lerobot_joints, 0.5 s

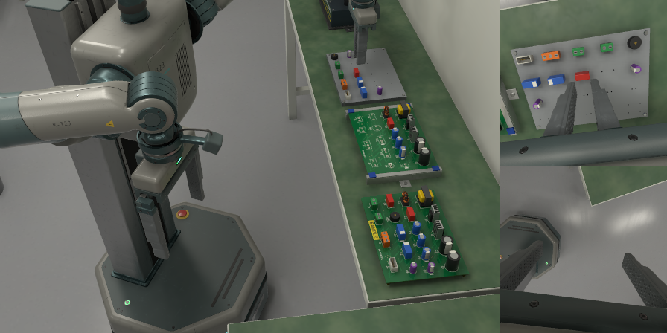R joints 7 123 10 116 128 -90 27, 386 -462 267, 0 0 -100, 0 -100 0, 128. L joints 119 69 -114 119 -80 87 74, 492 398 75, 1 0 -100, -45 89 -1, 24. Torso joints 599. Base. Camera 805 -1031 1039, -32 65 -69, 93 37 -7
{"right_j1.pos": 7.0, "right_j2.pos": 123.3, "right_j3.pos": 10.4, "right_j4.pos": 116.4, "right_j5.pos": 127.6, "right_j6.pos": -90.0, "right_j7.pos": 27.4, "right_grip.pos": 100, "left_j1.pos": 118.8, "left_j2.pos": 68.5, "left_j3.pos": -114.0, "left_j4.pos": 118.7, "left_j5.pos": -79.8, "left_j6.pos": 87.3, "left_j7.pos": 74.4, "left_grip.pos": 19, "t1.pos": 599.1, "forward.pos": 0.0, "left.pos": 0.0, "turn_left.pos": 0.0}

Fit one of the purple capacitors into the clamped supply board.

{"right_j1.pos": 6.8, "right_j2.pos": 123.3, "right_j3.pos": 10.5, "right_j4.pos": 116.3, "right_j5.pos": 127.5, "right_j6.pos": -89.9, "right_j7.pos": 27.3, "right_grip.pos": 100, "left_j1.pos": 120.5, "left_j2.pos": 81.9, "left_j3.pos": -114.1, "left_j4.pos": 120.1, "left_j5.pos": -83.5, "left_j6.pos": 93.1, "left_j7.pos": 64.0, "left_grip.pos": 19, "t1.pos": 599.2, "forward.pos": 0.0, "left.pos": 0.0, "turn_left.pos": 0.0}
